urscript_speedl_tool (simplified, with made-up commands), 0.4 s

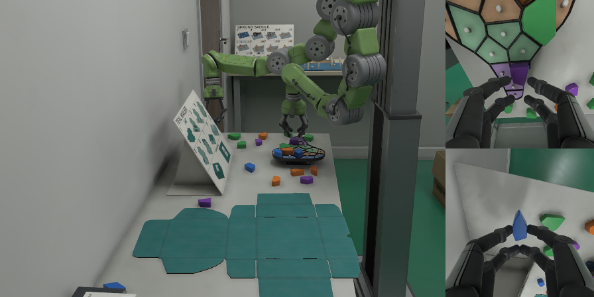R -57 682 2287, 2 97 -23, 100 0 8, 19, tips 18 -17 146, 18 18 146, -18 6 142, -18 -6 142. L 263 684 2095, 6 97 23, -97 0 24, 27, tips 18 20 147, 18 -23 147, -18 -16 147, -18 16 147. Base. Camera 769, -1 34 94, 100 3 0

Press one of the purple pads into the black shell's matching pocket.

right: speedl(in_tool([0.000, 0.000, 0.000, 0.00, 0.00, 0.00]), a=5)
right: rq_move(246)
right: set_thumb([0.000, 0.000, 0.000])
right: set_index([0.000, 0.000, 0.000])
right: set_middle([0.000, 0.000, 0.000])
right: set_ring([0.000, 0.000, 0.000])
left: speedl(in_tool([0.000, 0.000, 0.002, 0.00, 0.03, 0.00]), a=5)
left: rq_move(229)
left: set_thumb([0.000, -0.017, 0.000])
left: set_index([0.000, 0.015, 0.000])
left: set_middle([0.000, 0.015, 0.000])
left: set_ring([0.000, -0.015, 0.000])
set_base([0.000, 0.000, 0.000])
